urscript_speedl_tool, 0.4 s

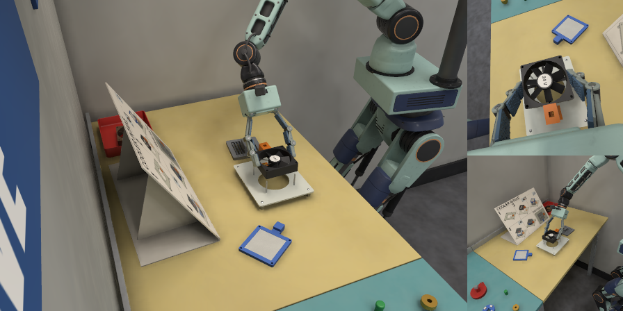R 95 644 912, 24 76 -60, -93 0 -37, 91. Base. Camera 741, -1 57 82, 100 2 0

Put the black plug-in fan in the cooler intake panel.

speedl(in_tool([-0.006, 0.001, 0.007, 0.00, 0.00, 0.00]), a=5)
rq_move(104)
set_base([0.000, 0.000, 0.000])
